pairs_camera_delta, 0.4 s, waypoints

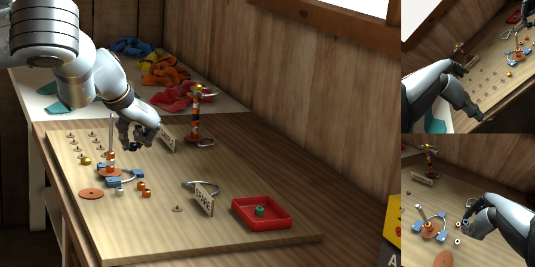R -144 24 1452, -24 79 57, 94 3 35, 5, tips 16 30 123, 25 59 125, 6 44 64, -13 42 57. L -365 -177 1687, -7 95 31, -97 0 -24, 96, tips 17 13 122, 29 -106 123, 6 -107 125, -18 -107 121. Base. Camera 630, 7 -95 -32

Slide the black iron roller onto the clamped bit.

R: position x=-34 y=-72 z=+25 rotation rx=+0.0 ry=-0.1 rz=+0.0 grip=-5 thumb thumb_x=+2 thumb_y=+11 thumb_z=-3 index index_x=-1 index_y=-10 index_z=-4 middle middle_x=+0 middle_y=+0 middle_z=-1 ring ring_x=+0 ring_y=+0 ring_z=+0 | L: position x=+0 y=+0 z=+0
